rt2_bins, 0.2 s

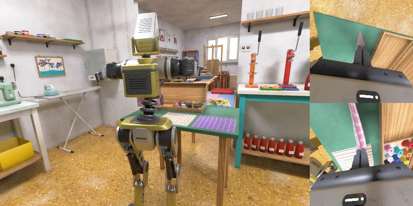R 382 20 173, 7 -2 -100, 97 -23 7, 2. L 428 212 171, 6 -2 -100, 97 -23 6, 2. Base. Camera -854 -284 399, 94 26 -23, 26 -97 -5

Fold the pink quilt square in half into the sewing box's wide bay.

0 152 121 130 124 116 128 253 152 121 130 125 115 128 253 128 128 128
